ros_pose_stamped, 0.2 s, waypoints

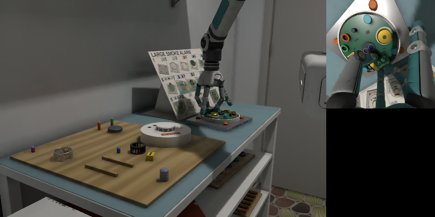R 465 -489 51, 0 0 -100, 95 -33 0, 28, tips 0 -24 147, 100 -32 140, 12 17 146, -12 17 146, -100 -33 140. Base. Camera 187 655 326, 38 -90 -23, -92 -39 0
pose: {position: {x: 0.4649, y: -0.4885, z: 0.0507}, orientation: {x: -0.814, y: -0.581, z: 0.002, w: 0.001}}
gripper: {position: 0.0276}
thumb: {thumb_x: 0.0000, thumb_y: -0.0241, thumb_z: 0.1470}
index: {index_x: 0.0997, index_y: -0.0323, index_z: 0.1402}
middle: {middle_x: 0.0123, middle_y: 0.0166, middle_z: 0.1455}
ring: {ring_x: -0.0120, ring_y: 0.0169, ring_z: 0.1456}
little: {little_x: -0.0998, little_y: -0.0327, little_z: 0.1401}
base: {forward: 0.0000, left: 0.0000, turn_left: 0.000}

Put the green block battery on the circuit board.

pose: {position: {x: 0.4649, y: -0.4885, z: 0.0567}, orientation: {x: -0.815, y: -0.580, z: -0.002, w: -0.001}}
gripper: {position: 0.0329}
thumb: {thumb_x: 0.0000, thumb_y: -0.0261, thumb_z: 0.1460}
index: {index_x: 0.1001, index_y: -0.0324, index_z: 0.1401}
middle: {middle_x: 0.0153, middle_y: 0.0185, middle_z: 0.1455}
ring: {ring_x: -0.0149, ring_y: 0.0188, ring_z: 0.1456}
little: {little_x: -0.0991, little_y: -0.0323, little_z: 0.1407}
base: {forward: 0.0005, left: -0.0001, turn_left: 0.000}
